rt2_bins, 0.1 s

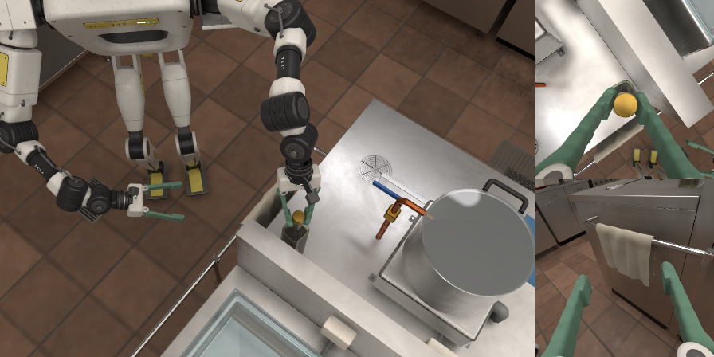R 552 93 860, 0 95 -31, 100 1 1, 105. L 789 425 1173, 35 0 -94, 0 -100 0, 26. Camera 1295 249 2390, -46 8 -88, 13 99 2

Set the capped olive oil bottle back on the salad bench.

0 128 128 128 128 128 128 38 128 128 128 128 128 128 141
